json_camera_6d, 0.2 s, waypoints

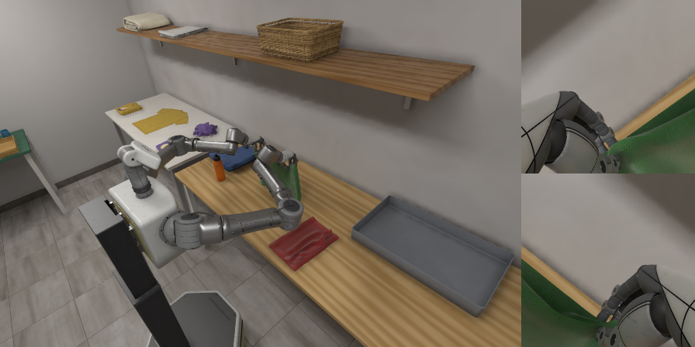R 154 -32 1545, 28 66 69, 67 -65 36, 5, tips 18 46 132, 25 66 136, 6 67 136, -11 60 131. L 4 -124 1694, 29 67 68, -74 61 -29, 6, tips 18 -44 133, 25 -66 136, 6 -66 136, -11 -59 131. Base. Camera 1131, -9 -81 -58
{"right": {"position": [0.154, -0.032, 1.545], "rotation": [-0.688, -0.368, 0.625, 0.671, -0.650, 0.356], "gripper": 0.005, "thumb": [0.018, 0.046, 0.132], "index": [0.025, 0.066, 0.136], "middle": [0.006, 0.067, 0.136], "ring": [-0.011, 0.060, 0.131]}, "left": {"position": [0.004, -0.124, 1.694], "rotation": [0.612, 0.414, -0.674, -0.736, 0.612, -0.292], "gripper": 0.006, "thumb": [0.018, -0.044, 0.133], "index": [0.025, -0.066, 0.136], "middle": [0.006, -0.066, 0.136], "ring": [-0.011, -0.059, 0.131]}, "base": [0.000, 0.000, 0.000]}

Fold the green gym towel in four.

{"right": {"position": [0.153, -0.015, 1.553], "rotation": [-0.688, -0.367, 0.625, 0.671, -0.651, 0.356], "gripper": 0.000, "thumb": [0.020, 0.069, 0.121], "index": [0.023, 0.047, 0.128], "middle": [0.006, 0.055, 0.131], "ring": [-0.011, 0.061, 0.131]}, "left": {"position": [0.003, -0.106, 1.704], "rotation": [0.612, 0.414, -0.674, -0.735, 0.612, -0.291], "gripper": 0.000, "thumb": [0.021, -0.070, 0.120], "index": [0.022, -0.046, 0.128], "middle": [0.006, -0.054, 0.131], "ring": [-0.011, -0.059, 0.131]}, "base": [0.000, 0.000, 0.000]}
